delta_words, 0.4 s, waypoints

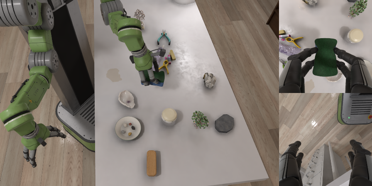R -382 862 327, 0 100 0, 62 0 78, 126, tips 18 -74 147, 18 74 147, -18 74 147, -18 -74 147. L 41 759 592, 33 94 -4, -9 -1 -100, 39, tips 18 27 146, 18 -27 146, -18 -28 146, -18 27 146. Camera 886, -1 83 56, 100 2 0

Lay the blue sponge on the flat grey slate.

R right 0 tipaway 0 L right 30 up 6 near 16 cw 1 close 15t500496499i500506499m500508499r500493499
